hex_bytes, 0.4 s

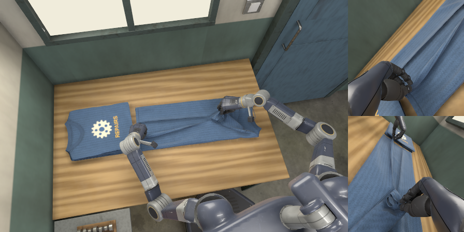R 285 1242 546, -14 99 2, -98 -14 16, 0, tips 14 40 126, 21 52 126, 3 52 125, -13 47 122, -28 49 109. L -144 1266 418, 0 100 0, -13 0 -99, 0, tips 17 -46 124, 26 -56 125, 4 -51 125, -12 -50 122, -28 -51 109. Base. Camera 1314, 1 92 39, 100 -2 0

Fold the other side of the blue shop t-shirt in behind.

7A67F291A80680E828FFB8008008008008008008008008008008008008008008007F47CF88C7F180B81AFEE800800800800800800800800800800800800800800800800800800
